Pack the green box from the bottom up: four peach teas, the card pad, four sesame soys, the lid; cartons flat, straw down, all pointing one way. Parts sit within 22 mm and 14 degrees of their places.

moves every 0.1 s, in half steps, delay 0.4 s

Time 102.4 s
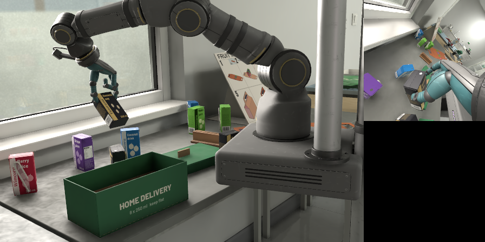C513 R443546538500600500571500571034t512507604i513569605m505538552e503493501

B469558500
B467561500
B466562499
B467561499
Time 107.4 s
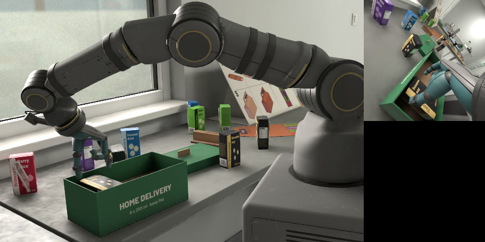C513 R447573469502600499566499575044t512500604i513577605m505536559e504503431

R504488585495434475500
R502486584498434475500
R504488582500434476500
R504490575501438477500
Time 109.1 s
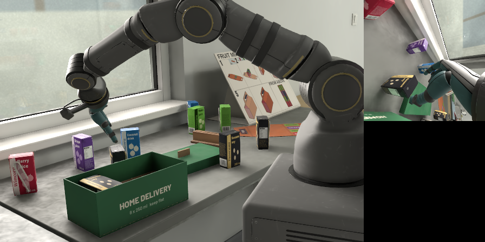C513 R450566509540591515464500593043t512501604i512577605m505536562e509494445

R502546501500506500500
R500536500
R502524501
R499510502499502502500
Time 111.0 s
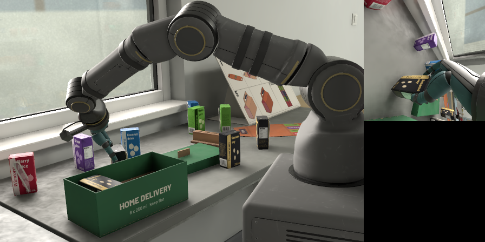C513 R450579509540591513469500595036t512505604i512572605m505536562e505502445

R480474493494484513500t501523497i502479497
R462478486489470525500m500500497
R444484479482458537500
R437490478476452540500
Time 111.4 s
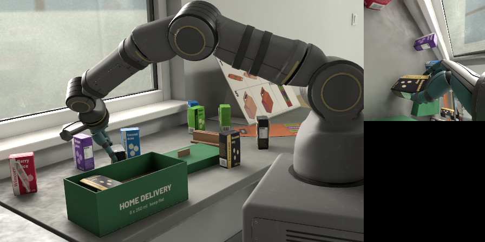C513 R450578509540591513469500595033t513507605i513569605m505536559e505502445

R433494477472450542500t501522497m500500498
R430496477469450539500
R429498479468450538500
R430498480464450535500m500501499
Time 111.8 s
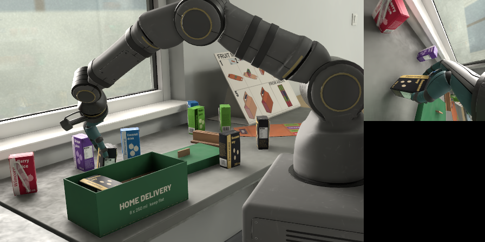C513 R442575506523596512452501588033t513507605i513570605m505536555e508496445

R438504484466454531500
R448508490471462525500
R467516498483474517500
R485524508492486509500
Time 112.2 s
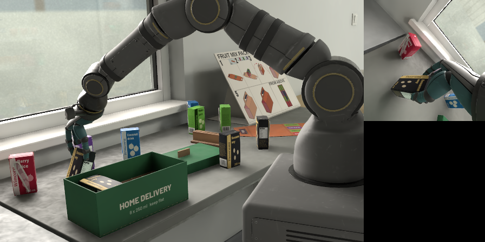C513 R429575501499600497427502569033t513508605i513570605m505536554e513492455

R503526518503494500500
R513526527510498495500
R520524533515500492500
R520528533516500490500
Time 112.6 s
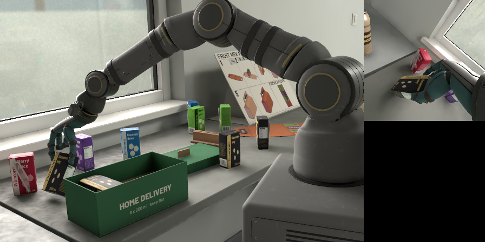C513 R420577499489597481414500551033t512508605i513570605m505537553e517499472

R518530528519500487500
R516534527524500484500
R513536522537500479500
R510536516546500474500
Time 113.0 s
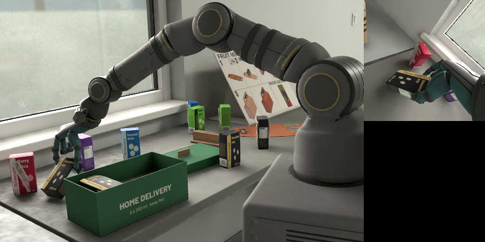C513 R422581504492599486413500550033t513508605i513570605m505537553e516502473

R505528510546500474500
R503520508539500478500
R502502504524500487500
R503484503
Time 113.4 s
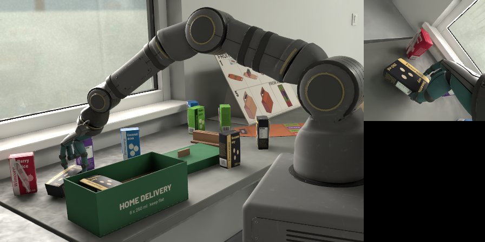C513 R425587509502600502413500550033t513508605i513570605m505537553e513503469

R502456501503496497500
R503428503498488499500
R511398499494468500500
R525380492490450502500
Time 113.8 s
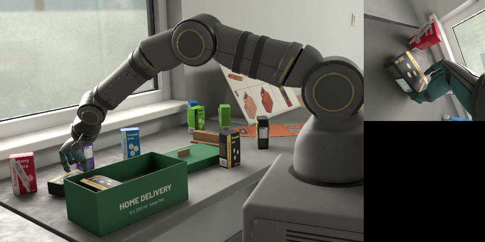C513 R426590511513597523413500550033t513508605i514570605m505537553e506507458

R548378481486438504500
R569386469486432504500
R595402457485432503500
R612414446486430501500e646446557
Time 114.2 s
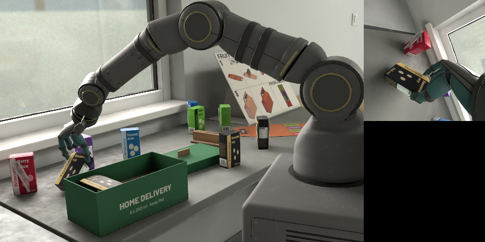C513 R427577510511597523408501540033t513508605i513570605m505537553e510500460

R623424439484430500500
R624430438486430498500
R622440441485430495500
R612456446484432494500t503522497
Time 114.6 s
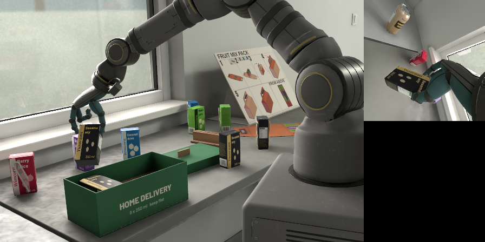C513 R440559505501599517400501501033t512508605i513570605m505537553e530485472

R589490458485436493500
R562522471485442493500
R531542485490454494500
R512544495491468495500
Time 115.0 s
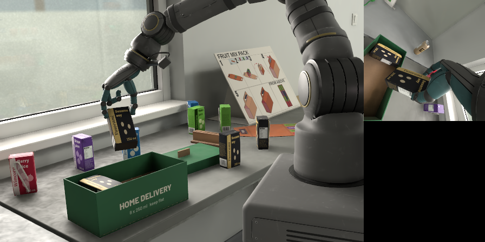C513 R461547494497600509408501460033t512508605i513570605m505537553e554478477

R503530497
hold
R500502500
hold
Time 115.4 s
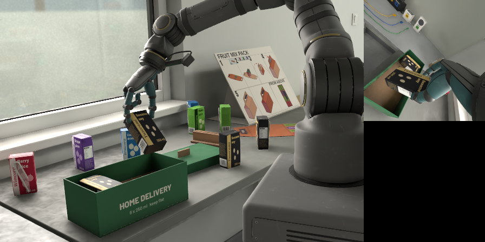C513 R472551489499600501426500433033t513508605i513570605m505537553e561482483

hold
R505504497
R511512493
R513532490500502500500
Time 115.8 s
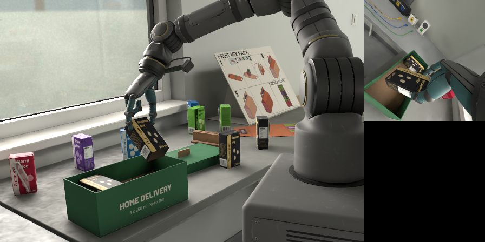C513 R472554488500600500429500429033t513508605i513570605m505537553e559485486

R513550490
R509566492
R507568495
R499560502
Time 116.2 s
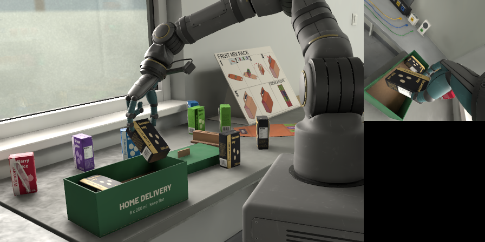C513 R473555488500600500429500430033t513508605i513570605m505537553e560485486

R492548509
R485538514
R484534515
R485532514
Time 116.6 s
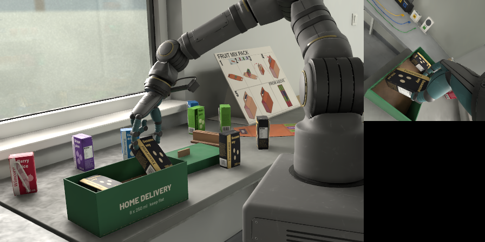C513 R475566487500600500429500430033t513508605i513570605m505537553e560487488

R488530514
R491522508
R495516506
hold
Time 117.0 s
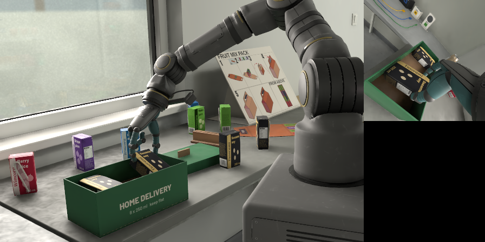C513 R472573489500600500429500430033t513508605i513570605m505537553e557492491

R499504502
hold
hold
R500504500t500511499i500489499
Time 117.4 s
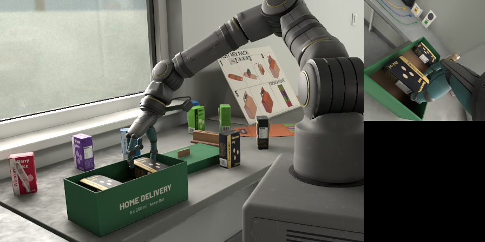C513 R471577490500600500429500430033t514508605i513570605m505537553e555495493

R500508500t501500500i500499500
Rt500499500i500501500
Rt500499500i500502500
Rt500499500i501502500
R500498500t500498500i500502500
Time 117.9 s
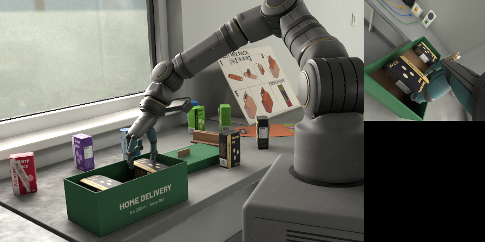C513 R471578490500600500429500430034t514507604i513570605m505537553e555495493

R500486500t499495500i500505500m500499503
R500468500t499496500m500500505
R505444504t499498500m500500505
R514430512500502500500m500500505
R541438535500504500500m500500504
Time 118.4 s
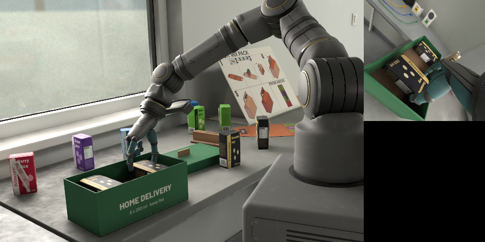C513 R471578490500600500429500430039t514504604i513573605m505537553e555496493

R570460560500506500500m500500504
R594484578500508500500
R606494585498508499500e574504500
R609500588498506499500
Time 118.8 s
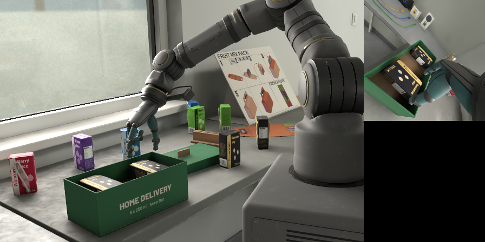C513 R472569492500600500428500431044t513501604i513577605m505537559e557492491

R609500591498506499500
R609502591501506498500
R609500591501508498500
R608500589501506498500
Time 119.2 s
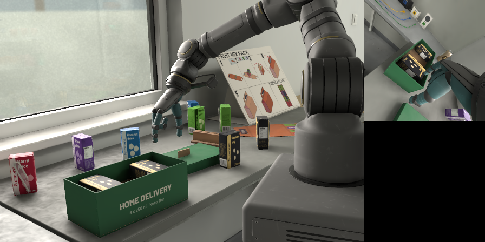C513 R488565505499600500425500434044t513501604i513577605m505537562e568489489

R606500588500506500500
R599500582500506500500
R588502573500506500500
R567500554500504497500
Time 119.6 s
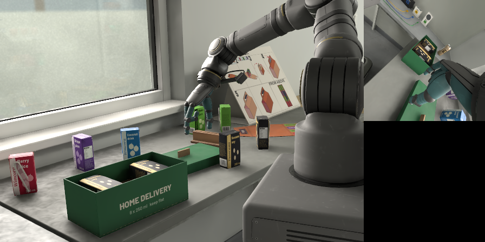C513 R507565521500600500422500437044t513501604i513577605m505537562e578492489

R545500536
R521500518
hold
hold
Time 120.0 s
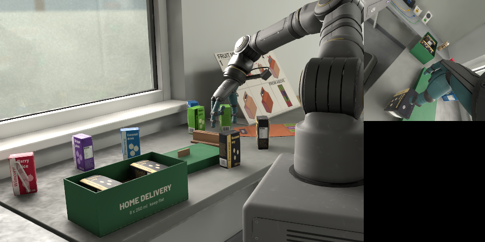C513 R525566535499600500420499440044t513501604i513577605m505537562e584496490

hold
hold
hold
hold
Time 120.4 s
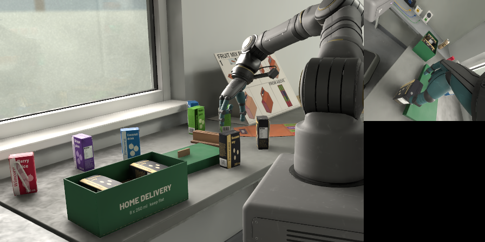C513 R529566539500600500420500440044t513501604i513577605m505537562e584498491

R496498499
hold
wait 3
R500508500500498500500
R500516500500496500500
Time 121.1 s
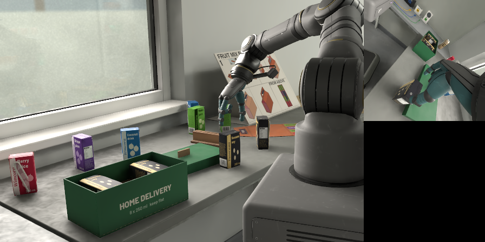C513 R528566538500600500420500440044t513501604i513577605m505537562e584498491

R502532501500494500500
R502542501
R502548501500496500500
R500544500
R497534500
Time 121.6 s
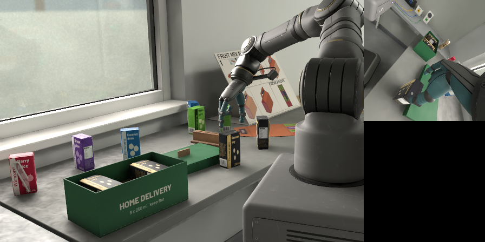C513 R529567538500600500421500439044t513501604i513577605m505537562e584498492

R497522500
R498512499
R500504500
hold
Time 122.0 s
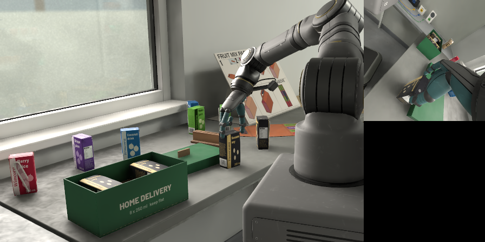C513 R529575539500600500422500437044t513501604i513577605m505537562e584502494

hold
hold
R498504499t500502500i500497500
R498508499t500505500i500495500
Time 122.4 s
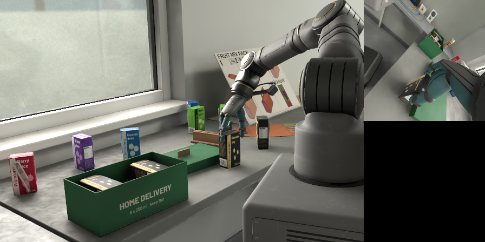C513 R529577539500600500422500437044t513501604i513577605m505537562e584503494

Ri500495500
Rt500504500i500495500
Rt500504500i500495500
Rt500499500i500499500
R499500502t500507500i500492500m500500499
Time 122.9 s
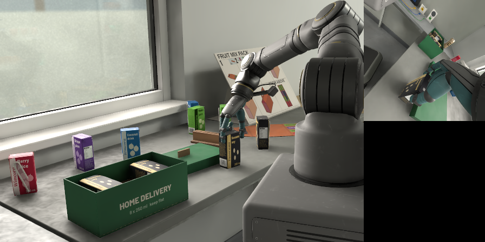C513 R529578539500600500422500437039t513504604i513574605m505537562e584504494

R499498502t501515499i501484498m500500497
R499488502500502500500t501522498i501479497
R497470500498504499500m500500497
R487440497493518496500t502523497i502479497m500500497
R473420495487532491500t501523497
R442422487481546489500m500500497e480462486
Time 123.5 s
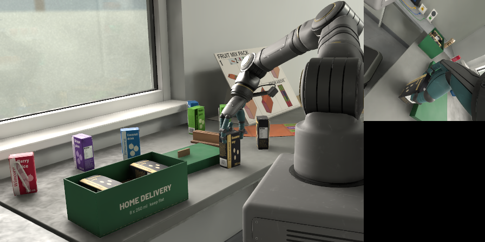C513 R529579539500600500422500437034t513506604i513569605m505537561e584504495

R409444480478554489500t501522497
R377474474475556492500
R360494470474558494500i501478496m500500498
R351506468473558495500
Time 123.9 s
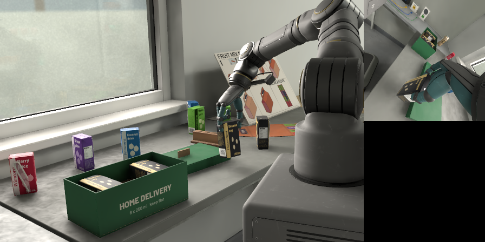C513 R526568538503600495415500447033t513507605i513570605m505537557e583500493

R348510465471558497500
R348510465473558501500m500501498
R350512466473558504500
R351510465474558506500
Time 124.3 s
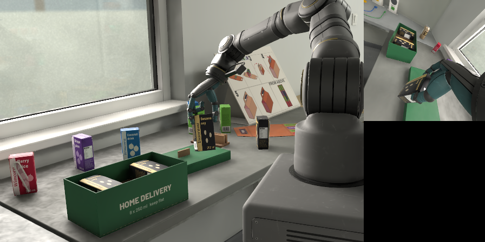C513 R506564533504598478402500479033t513507605i513569605m505537555e576496492

R351512465474558506500
R351510465474558509500
R352512463475558510500
R360518464477558515500
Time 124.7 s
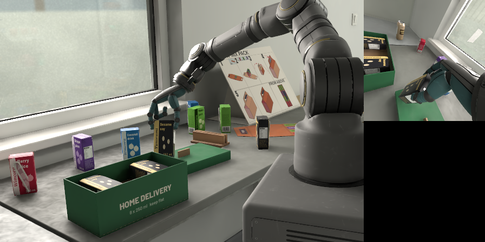C513 R479565526494592462401500514034t513507605i512569605m505538553e564496494

R373526467479556516500
R410546479484548513500
R452562491491536508500
R490564502503520497500
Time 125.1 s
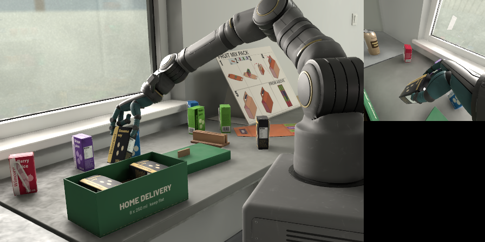C513 R452567519475585453412500547034t513507605i512569605m505538553e551498493

R509550511515508486500
R518532518528502474500
R523524522536500465500
R525524524538500462500
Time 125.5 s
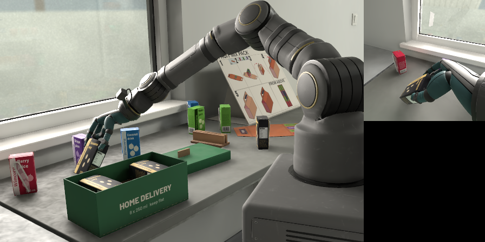C513 R437575516457578454428500569034t512507605i512569605m505538553e541502492

R525526524539500460500
R522530521541500459500
R517530517543500455500t499522497
R511530512547500451500
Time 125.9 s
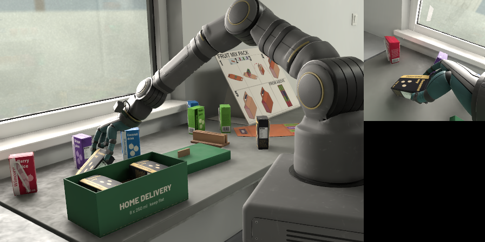C513 R440582519469590468429500570034t513507605i512569605m505538553e534499488

R506526508551500449500
R503520505546500455500
R502512504538500464500
R503500503522500477500
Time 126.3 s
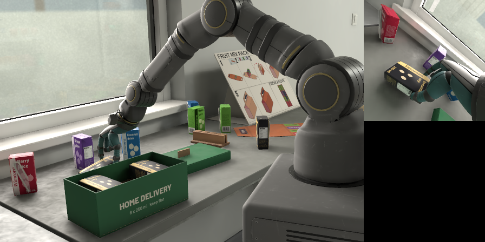C513 R445587523492599491429501570034t514507605i512569605m505538553e521495474

R502484501
R502458501503496497500
R503434503500488500500
R504404501496468502500
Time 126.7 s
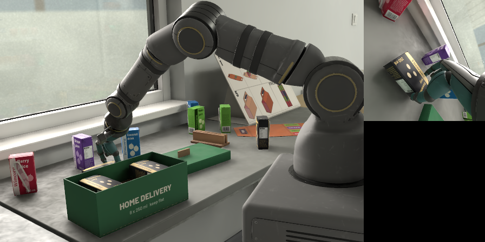C513 R446590525516597517429500570034t513507605i512569605m505538553e507502455

R505384497492450503500
R509376484490436505500
R513380466489430507500
R519394437488428505500
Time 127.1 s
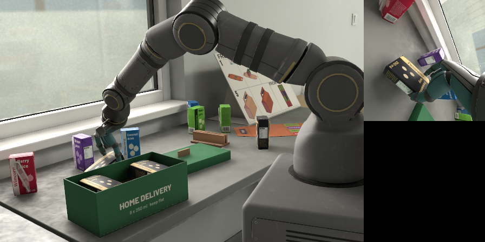C513 R446583525518596519426500567034t513507605i512569605m505538553e507500452

R525410416488428505500
R530428394487426502500
R533442381486426501500
R535448372486428498500
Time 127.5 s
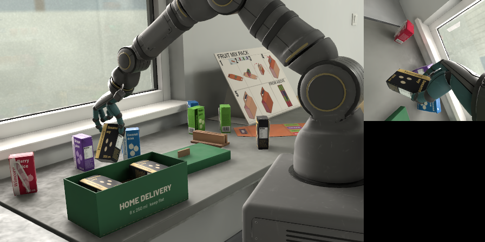C513 R448563521508598519407501536034t511507605i512569605m505538553e524484463

R534452371486428498500
R533464378487428497500
R530482391485428495500
R523512417487432494500
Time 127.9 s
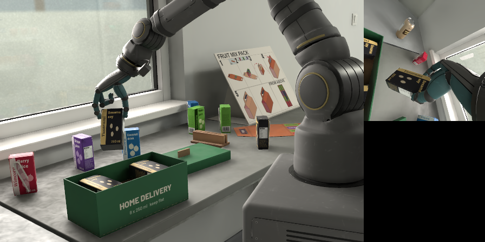C513 R453551503500599513400501493034t511507605i512569605m505538553e540475466

R514536444487440494500
R508546470491454495500
R502542488493468496500
R501526496
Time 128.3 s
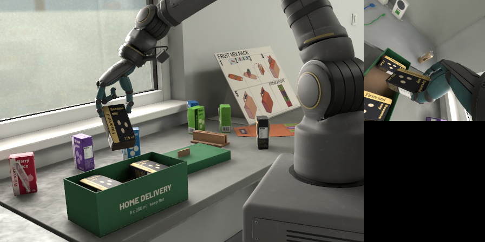C513 R458545482498600506412501452034t511507605i512569605m505538553e548471464

hold
hold
hold
hold
